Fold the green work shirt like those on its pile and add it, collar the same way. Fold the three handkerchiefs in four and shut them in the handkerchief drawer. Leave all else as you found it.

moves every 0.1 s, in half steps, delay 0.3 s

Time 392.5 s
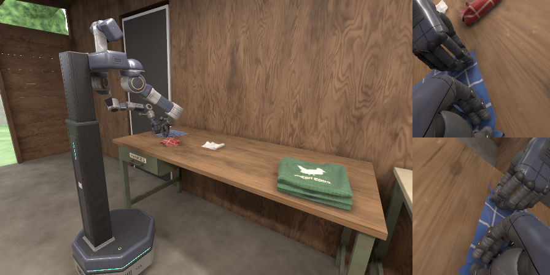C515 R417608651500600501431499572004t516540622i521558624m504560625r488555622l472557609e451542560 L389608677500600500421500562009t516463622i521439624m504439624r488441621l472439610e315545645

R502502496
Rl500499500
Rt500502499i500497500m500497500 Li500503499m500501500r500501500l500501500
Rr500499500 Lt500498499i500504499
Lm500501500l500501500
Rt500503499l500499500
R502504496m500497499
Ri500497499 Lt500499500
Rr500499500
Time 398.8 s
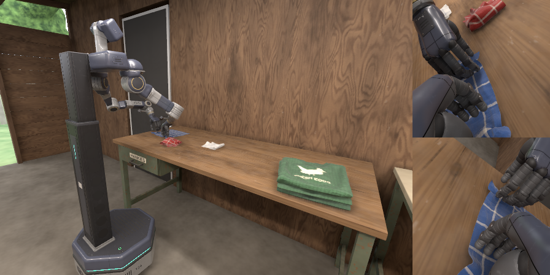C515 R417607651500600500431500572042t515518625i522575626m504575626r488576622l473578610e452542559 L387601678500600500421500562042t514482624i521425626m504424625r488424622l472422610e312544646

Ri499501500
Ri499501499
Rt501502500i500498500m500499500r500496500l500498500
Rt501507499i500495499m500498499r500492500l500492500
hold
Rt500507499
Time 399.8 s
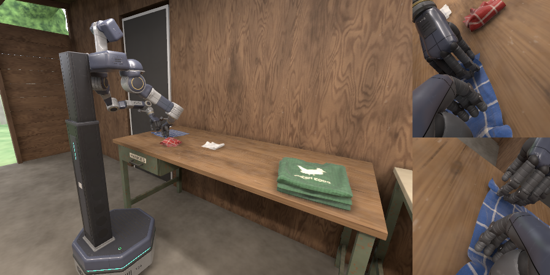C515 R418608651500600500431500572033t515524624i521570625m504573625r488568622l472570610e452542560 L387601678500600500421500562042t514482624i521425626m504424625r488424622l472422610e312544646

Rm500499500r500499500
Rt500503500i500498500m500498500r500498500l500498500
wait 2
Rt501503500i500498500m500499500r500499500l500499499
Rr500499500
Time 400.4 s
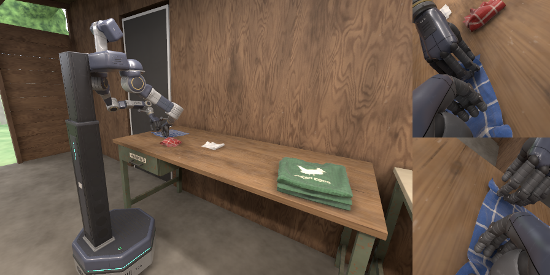C515 R417608651500600500431500572027t515526624i521567625m504570625r488566622l472568610e452542560 L387601678500600500421500562042t514482624i521425626m504424625r488424622l472422610e312544646

Rm500499500r500498500l500499500
Rt500503499i500499500m500498500l500498500
R498504496i500499500
Rr500499500
Rt500501500i500499500
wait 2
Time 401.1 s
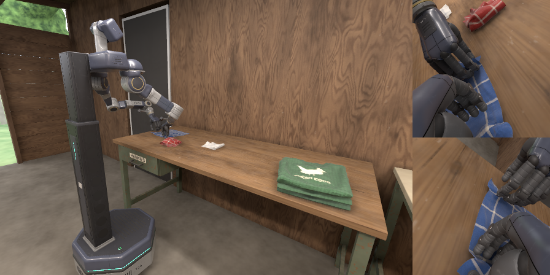C515 R417608651500600501431499572021t515530623i521565625m504568624r488563622l472565609e451542560 L387601678500600500421500562042t514482624i521425626m504424625r488424622l472422610e312544646

R500502496t501503500i500498500m500499500
Rt501504500r500499500l500499500
Ri500497499m500498500
Rt500503499m500498500r500498500l500498500
Rt500503499i500498500m500498500
hold
Ri500499500r500499500l500499500
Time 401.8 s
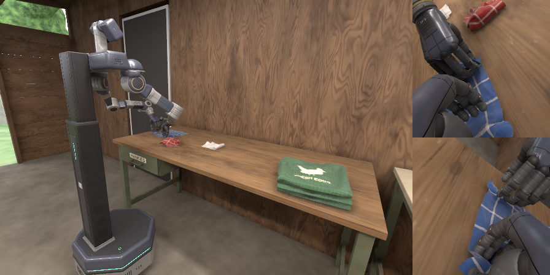C515 R417608651500600500431500572014t516534623i521562624m504566624r488561622l472563609e451542560 L387601678500600500421500562042t514482624i521425626m504424625r488424622l472422610e312544646

Ri500499500m500499500r500499500
R500500496t500501500i500499500r500499500l500499500
Ri500499500m500499500
Ri500499500m500499500r500499500l500499500
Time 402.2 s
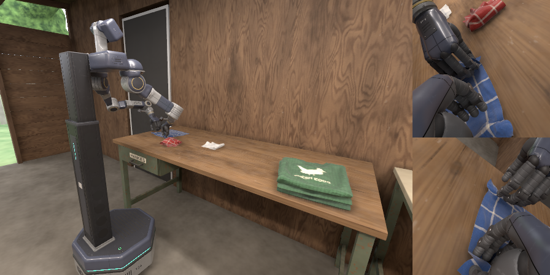C515 R417608651500600500431500572010t516536622i521560624m504564624r488560622l472562609e451542560 L387601678500600500421500562042t514482624i521425626m504424625r488424622l472422610e312544646

Rt500501500i500499500
R500500498
Ri500499500m500499500
Rt500501500r500499500l500499500
Ri500499500
Rm500499500
Rt500501500i500499500r500499500
Rl501499500
Ri500499500m500499500
Rt500501500r500499500
Ri500499500
Rl500499500
Rt500501500m500499501
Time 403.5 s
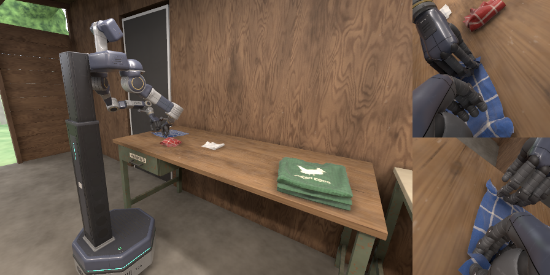C515 R417608651500600500431500572005t516539622i521557624m504561625r488557622l473558609e451542560 L387601678500600500421500562042t514482624i521425626m504424625r488424622l472422610e312544646

Ri500498500
Rt500502500m500499500r500499500
Rm500499500l500499500
Rt500503500i500498500m500498500r500498500l500498500 L496500498500494500500
L490502498500486500500
Rt500503499i500497499r500498500 L486502495500480500500
Rt500503499i500496499m500498500r500498500l500498500 L484502495500476500500
Rt500503499 L488508496500482500500
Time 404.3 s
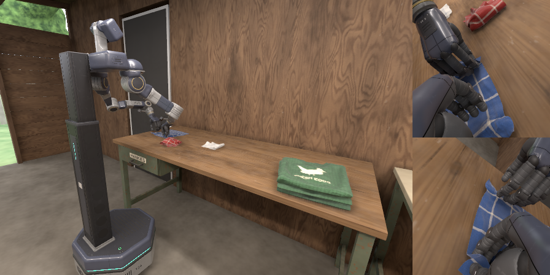C515 R417608651500600500431500572004t516540623i521557625m504559625r488555622l473557609e451542560 L386601678500600500419500559042t514482624i521425626m504424625r488424622l472422610e310545645

L494516498500492500500
Rt500504499 L498522498
Ri500496499r500499500 L500522498
L500516498
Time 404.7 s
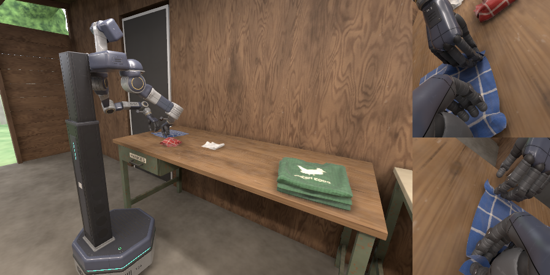C515 R417608651500600500431500572002t515540623i521556625m504557625r488553622l473555609e451542560 L384602678500600500412500547042t514482624i521425626m504424625r488424622l472422610e306548642

Rm500499500l500499500 L500514498
L500510498
hold
hold
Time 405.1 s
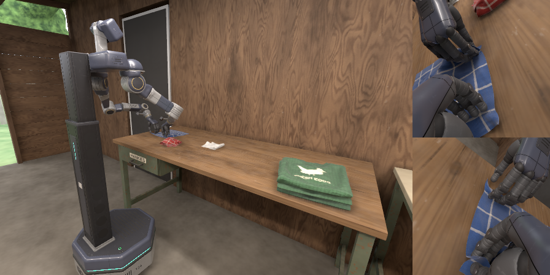C515 R417608652500600500431500572001t515540623i521556625m504557625r488552622l473555609e451542560 L383608678500600500412500547042t514482624i521425626m504424625r488424622l472422610e307549641

L502502496t501499500i500501500r500504500l500503500
Lt501495500i500503500m500501500r500506500l500506500
L504502496t501494500
Lm500502500r500503500
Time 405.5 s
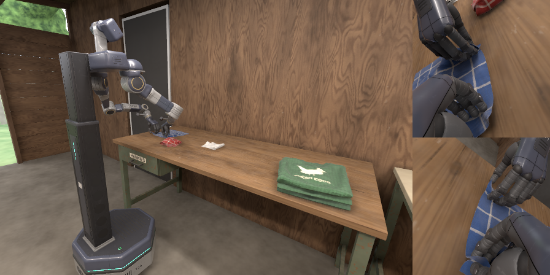C515 R417608651500600500431500572001t515540623i521556625m504557625r488552622l472554609e451542560 L384608678501600500412501547041t515481624i521426625m504425625r488426622l472424610e307550641

L502502496t500496500i500503500m500502500r500503500l500503500
L502502496m500502500r500503500
L504502496t500496499i500503500m500503500r500503500l500503500
L504502496i500503500r500502500l500503500
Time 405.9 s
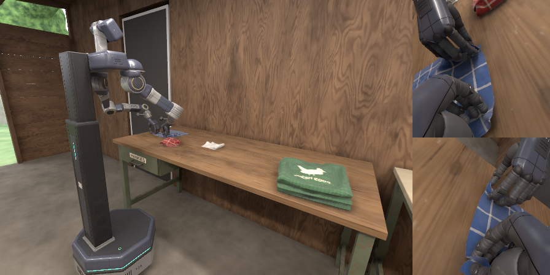C515 R417608651500600500431500572001t515540623i521556625m504557625r488552622l472554609e451542560 L384608677500600500412501547033t515476624i521429625m504427625r488431622l472429610e308550641

L502502496t500496500i500503500m500502500r500502500
L502502496t500498500m500502500r500502500
L502502496t499500501i500502500m500503500r500501500
L502502496t499498500i500504500m500504500r500502500l501502500
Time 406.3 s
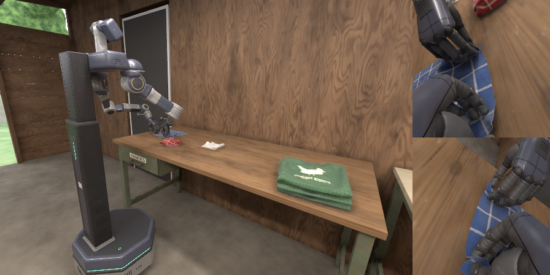C515 R417608651500600500431500572001t515540623i521556625m504557625r488552622l472554609e451542560 L385608677501600500412501547026t516472624i521432625m504430625r488434622l472432610e308550641

L502502496m500504500
L502502496t500499500i500499500m500499500r500503500l500503500
Lt500495499i500502500m500501500r500503500l500503500
hold
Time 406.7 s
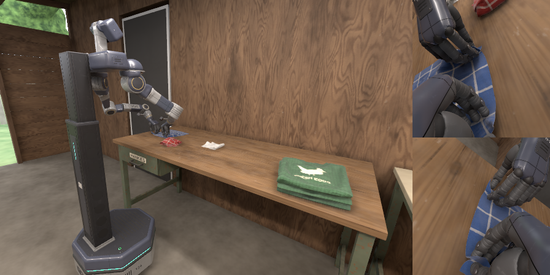C515 R417608651500600500431500572001t515540623i521556625m504557625r488552622l472554609e451542560 L386608677500600500412501547021t515471624i521435625m504434625r488436622l473434610e308550641

hold
Lt500497500r500501500l500501500
Li500502500m500501500
Lr500501500l500501500
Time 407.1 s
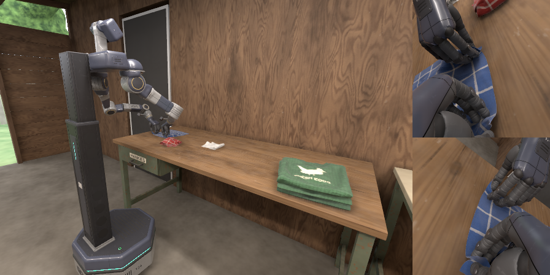C515 R417608651500600500431500572001t515540623i521556625m504557625r488552622l472554609e451542560 L386608676500600500412501547016t515466623i521436625m504435625r488439622l473437610e308550641

Lt500498500i500502500m500502500r500502500l500502500
Lt501496499i500504499m500503500
L500502496t501495499r500502500l500502500
L502502496i500504499
L502502496t500496499m500502499r500502500l500502500
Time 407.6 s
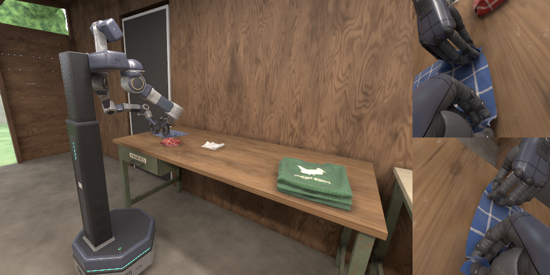C515 R417608651500600500431499572001t515540623i521556625m504557625r488552622l472554609e451542560 L386608676501600500412501547011t515463623i521439625m504437625r488441622l472439610e308550641

hold
L502502496i499502500m500501500
hold
L502500496
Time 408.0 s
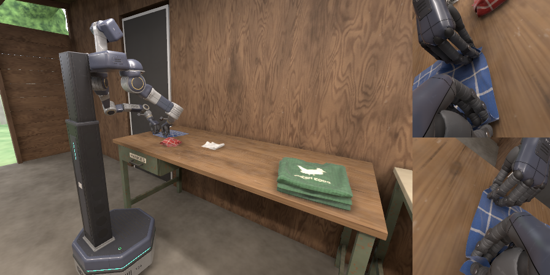C515 R417608651500600500431500572001t515540623i521556625m504557625r488552622l472554609e451542560 L387608676500600500412501547004t516459622i521442624m504439624r488443622l472441610e309550641

Lt500498500i500501500m500501500r500501500l500501500
hold
Li500501500r500501500
Lt500497499i500502500m500501500r500501500l500501500
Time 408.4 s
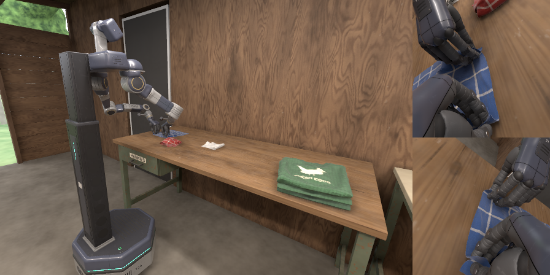C515 R417608651500600500431500572001t515540623i521556625m504556625r488552622l472554609e451542560 L387608676500600500412500547002t516459623i521444625m504441625r488445621l472443610e309550641

hold
Lm500502500r500501500l500501500
hold
Lt500496499r500501500l500501500
hold
hold
Li500502499r500501500
Lm500502499l500501500
Li500503499
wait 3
R498500496t501506498i500495498m500499499 L500498498t500494498i500504499
R498498496t501507498 Lt500493498e498492506
R500496496 L500496498
R500494498m500499500 L498494498m500502500
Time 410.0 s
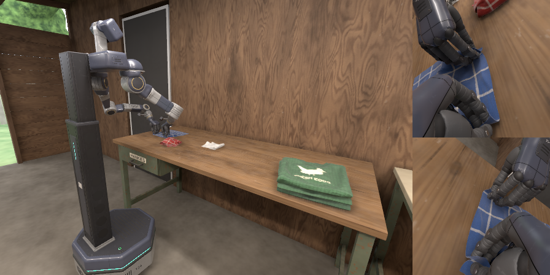C515 R417608651500600500431500572001t515540623i521556625m504556625r488552622l472554609e451542560 L387608676500600500412500547001t516459623i521444625m504442625r488447621l472445610e309550641

R500492498i499494498 L498492496t500493497i500505498
R498488498r500499500 L500488496m500503499r500501500
R500486498 L500484498l500501500
R500482498m500498499l500499500 L500480498
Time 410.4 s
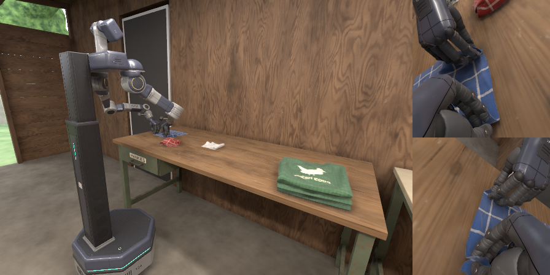C515 R417607651500600500431500572000t515542623i522556625m504556624r488552622l472554609e452542560 L387607676500600500412500547000t516458623i521443625m504442625r488447622l472445610e308549641

R500476496 L500478498
R500472496e510484502 L500474498
R500472498e510482504 L500472498
R500482498 L500480498
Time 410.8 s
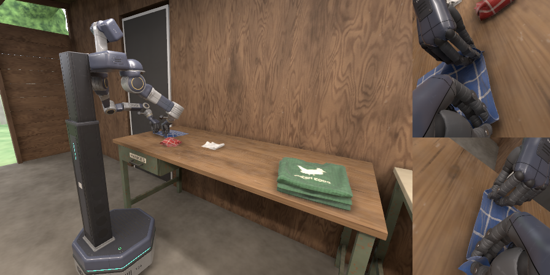C515 R417604651500600500431500572000t515541623i521555625m504556624r488551622l472553609e453541559 L387604676500600500412500547000t516458623i521444625m504443625r488447622l472446610e307548642

hold
hold
hold
R500478498500502500500 L494480494
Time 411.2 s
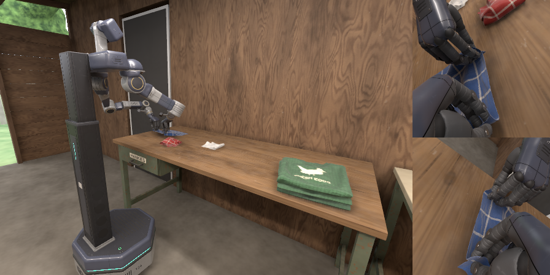C515 R417599651500600500431500572000t515541623i521555625m504556624r488551622l472553609e455538560 L387599676500600500412500547000t516458623i521444625m504443625r488448622l472446610e307547643

R498458496500504500500 L490460492
R496450494500504498500 L490450492502498500500
R494452490500504498500 L492450492
R494452490500504500500 L492452494
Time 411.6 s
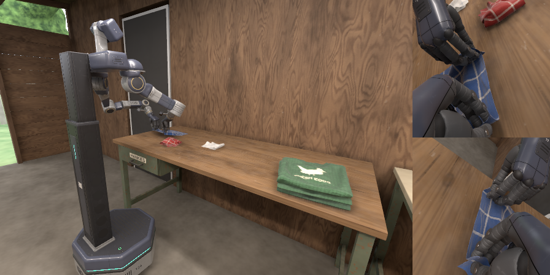C515 R417595651500600500432500573000t515541623i521555625m504556624r488551622l472553609e456537559 L386595675500600500412500547000t516458623i521443625m504443625r488448622l472446610e305546643

R494452490e514478499 L492452492e490482510
R492450488500502502500e516474499 L490450490500498500500e486482509
R489448486 L486448487
R487448481500502500500 L487446485498498500500
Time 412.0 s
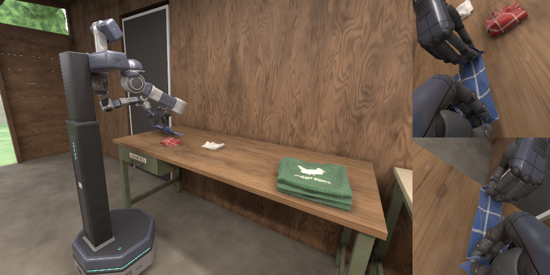C515 R416585650501600500434500575000t515541623i521556625m504556624r488551622l472553609e459532558 L385585674500600501411500546000t516458623i521443625m504443625r488448622l472446610e302544644

R487446479498502500500 L485446483
R485446479 L483446479498500502500
R483446477498502502500 L481446477
R479446475e512474498 L479446477498498502500e482480505
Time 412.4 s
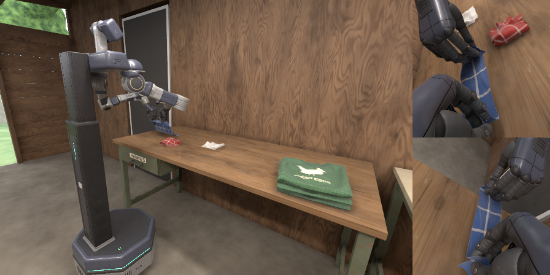C515 R413572646500600499435500576000t515541623i521556625m504556624r488551622l472553609e462528558 L381572671500600500411500545000t516458623i521443625m504443625r488448622l472446610e299541645

R477448473498502502500e510472500 L477448473498498502500
R475452469e508476500 L473452471498498502500
R475454469498500502500 L473454469498500502500
R475458467496500502500 L473458469498500504500
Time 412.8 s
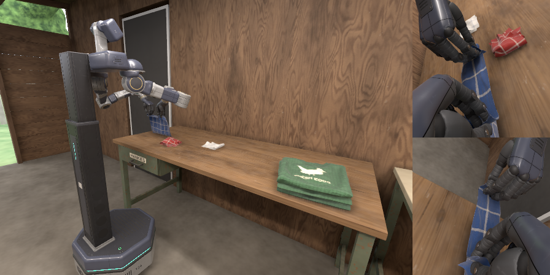C515 R408561642499600499436500577000t515541623i521556625m504556624r488551622l472553609e465522557 L377561667499600499410500544000t516458623i521443625m504443625r488448622l472446610e294537645

R473462465496500502500 L471460467496500504500
R471466463498500502500 L469466465
R469468463498500502500 L469470463498500502500
R469474463496500502500e504486500 L469474463496500502500
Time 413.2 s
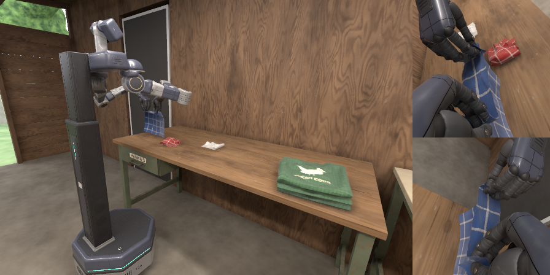C515 R402552635498600496436501577000t515541623i521556625m504556624r488552622l472553609e466518557 L371552660497600497410499544000t516458623i521443625m504443625r488448622l472446610e290536644

R469478463e504484500 L469476463496500502500e476492491
R471482463496498504500e502490500 L471480465498500504500e468482491
R471484465 L473484465498500504500e466476491
R475486467498500502500 L475488467496500502500e470484489
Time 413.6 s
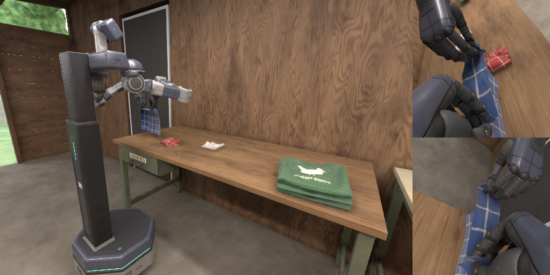C515 R396546627496600495436502577000t515541623i521556625m504556624r488551622l472553609e467515557 L364546652496600494410499544000t516458623i521443625m504443625r488448622l472446610e285535642

R475490467498500502500 L475490469496500502500e478494487
R477492469496500502500 L477492469e476488487
R479496469496500502500 L479494469498500502500e470480487
R481498471498500502500 L479498471496500504500e476486487
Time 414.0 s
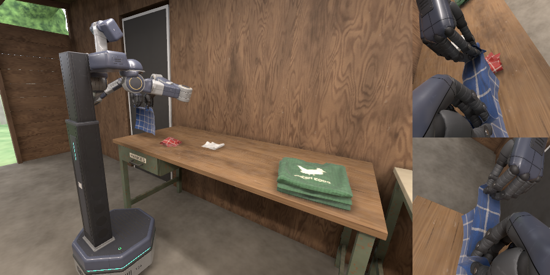C515 R389544620494600493436502577000t515541623i521556625m504556624r488551622l472553609e467514557 L358544645494600492410498544000t516458623i521443625m504443625r488448622l472446610e278532639

R483498471498500502500 L481498473e485498485
R483500471498500504500 L483500473498500502500e487504485
R483500473498500502500 L485500475498500502500
R491500484 L491500484498500502500
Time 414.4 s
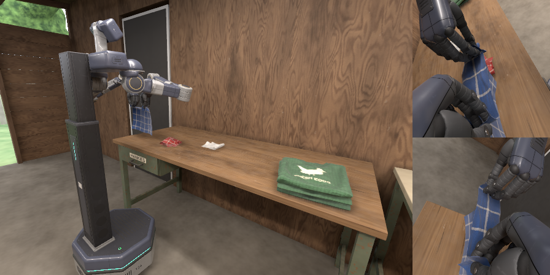C515 R385543615493599490436503577000t515541623i521556625m504556624r488551622l472553609e467513557 L353543640492599490410497544000t516458623i521443625m504443625r488448622l472446610e273529636

L496498492
hold
hold
R500498496
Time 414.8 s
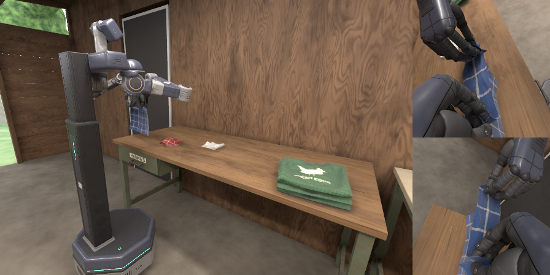C515 R383543611492599490436503577000t515541623i521556625m504556624r488551622l472553609e467514557 L351543636491599489410497544000t516458623i521443625m504443625r488448622l472446610e271530634

hold
hold
hold
hold
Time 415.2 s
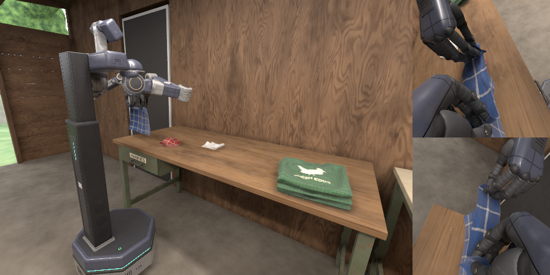C515 R383543611492599489436503577000t515541623i521556625m504556624r488551622l472553609e467514557 L351543636491599489410497544000t516458623i521443625m504443625r488448622l472446610e271530634

hold
hold
hold
hold
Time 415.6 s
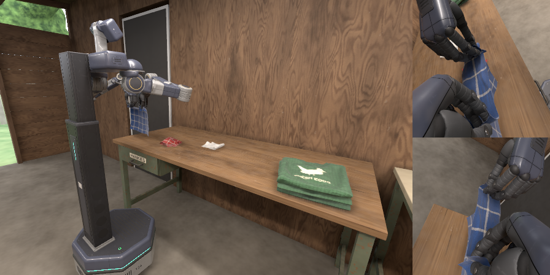C515 R383543611492599489436503577000t515541623i521556625m504556624r488551622l472553609e467514557 L351543636491599489410497544000t516458623i521443625m504443625r488448622l472446610e271530634

hold
hold
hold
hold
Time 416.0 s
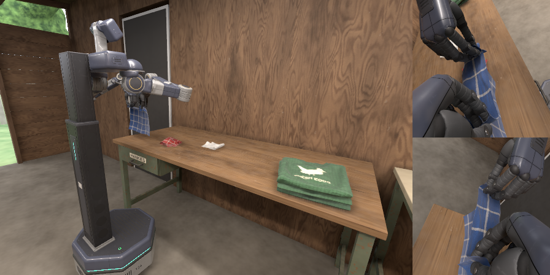C515 R383543611492599489436503577000t515541623i521556625m504556624r488551622l472553609e467514557 L351543636491599489410497544000t516458623i521443625m504443625r488448622l472446610e271530634

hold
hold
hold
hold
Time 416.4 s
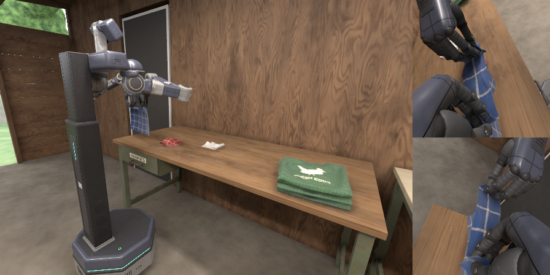C515 R383543611492599489436503577000t515541623i521556625m504556624r488551622l472553609e467514557 L351543636491599489410497544000t516458623i521443625m504443625r488448622l472446610e271530634

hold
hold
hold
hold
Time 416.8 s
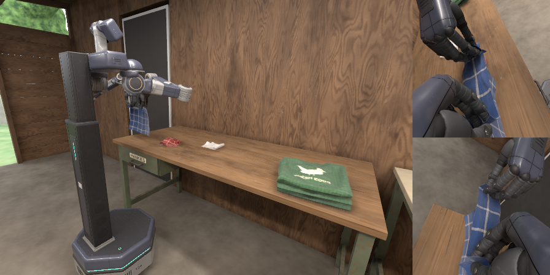C515 R383543611492599489436503577000t515541623i521556625m504556624r488551622l472553609e467514557 L351543636491599489410497544000t516458623i521443625m504443625r488448622l472446610e271530634

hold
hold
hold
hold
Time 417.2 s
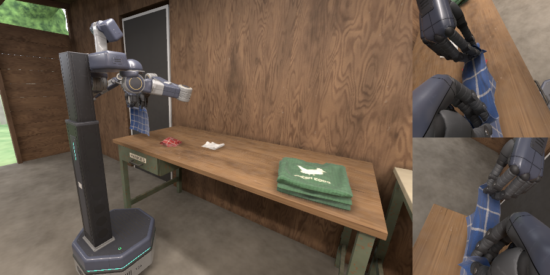C515 R383543611492599489436503577000t515541623i521556625m504556624r488551622l472553609e467514557 L351543636491599489410497544000t516458623i521443625m504443625r488448622l472446610e271530634

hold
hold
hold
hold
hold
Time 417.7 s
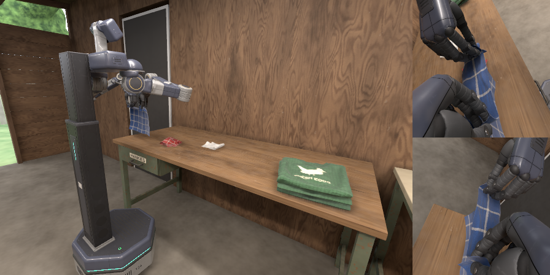C515 R383543611492599489436503577000t515541623i521556625m504556624r488551622l472553609e467514557 L351543636491599489410497544000t516458623i521443625m504443625r488448622l472446610e271530634

R502506500 L502506500
R504514502 L504514502502500498500
R506516502 L504516504
R506516502502500498500 L504514504
R506516504 L506516504502500498500
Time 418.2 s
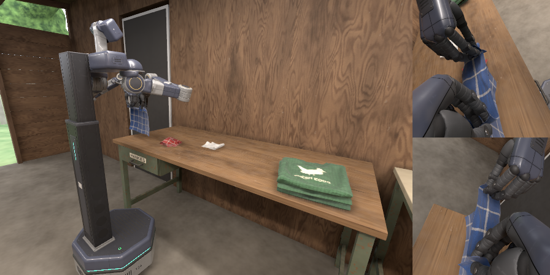C515 R383544612492599489436503577000t515541623i521556625m504556624r488551622l472553609e467515557 L351544637492599489410497544000t516458623i521443625m504443625r488448622l472446610e271531633

R506516504502500498500 L506516504
R508516504502500498500 L506514506504500498500
R508516506504500498500 L508516506
R510516508 L510516508
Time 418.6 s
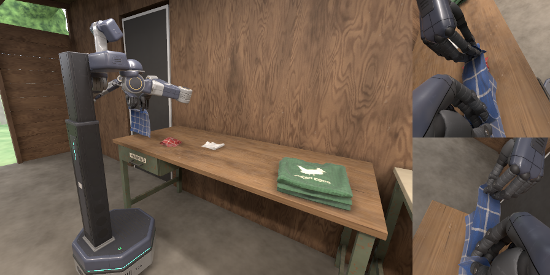C515 R384548613493599490436503577000t515541623i521556625m504556624r488551622l472553609e467517556 L352548638493599490410498544000t516458623i521443625m504443625r488448622l472446610e272534632

R512516510502500498500 L510516510502500498500
R512518510502500498500 L510516510504500498500
R512518510504500498500e502502494 L512518512504500498500
R513516515 L513518515504500498500
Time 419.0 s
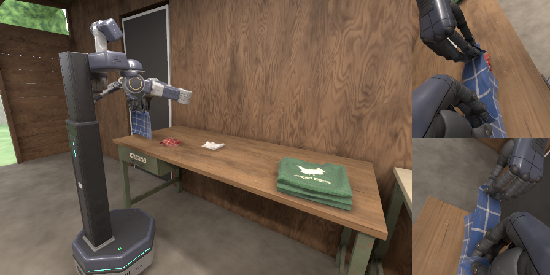C515 R386552616494599492436502577000t515541623i521556625m504556624r488551622l472553609e467519555 L354552641494599492410498544000t516458623i521443625m504443625r488448622l472446610e273536632

R513516515502500498500 L513516515504500498500
R513518515504500496500 L513516517e506500506
R515518517 L515518517504500498500
R515518517504500498500 L515518517504500496500
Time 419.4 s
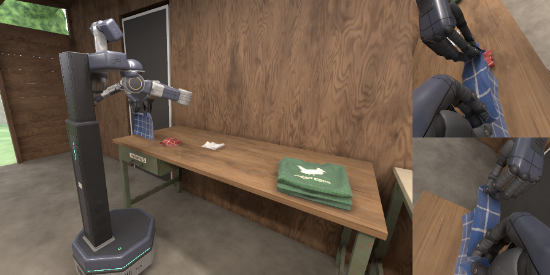C515 R389556620495600494436502577000t515541623i521556625m504556624r488551622l472553609e467520554 L357556645496600495410498544000t516458623i521443625m504443625r488448622l472446610e275538632

R517520517504500498500 L515518517504500496500
R517520519504500498500 L515518519
R517518519504500496500 L517520519504500498500
R517518519 L517520519504500496500
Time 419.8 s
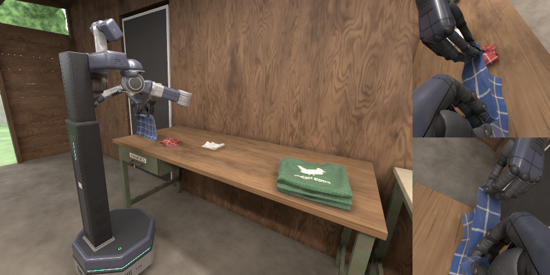C515 R392560623497600497436501577000t515541623i521556625m504556624r488551622l472553609e467522553 L360560649497600496410499544000t516458623i521443625m504443625r488448622l472446610e277539633

R517520519502500498500 L517518521
R517520519502500498500 L517520521502500498500
R517520519502500498500 L517520519504500498500
R517520521 L517518519
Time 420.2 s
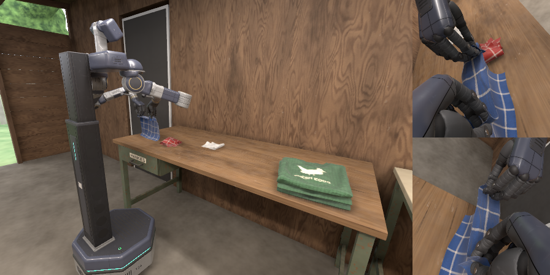C515 R396565628499600499436500577000t515541623i521556625m504556624r488551622l472553609e466524553 L364565653499600499410500544000t516458623i521443625m504443625r488448622l472446610e280540635

R517520521502500500500e498502504 L515518521e513496515
R517520519 L517520521e513494515
R517518519 L517520521
R517518519 L517518521
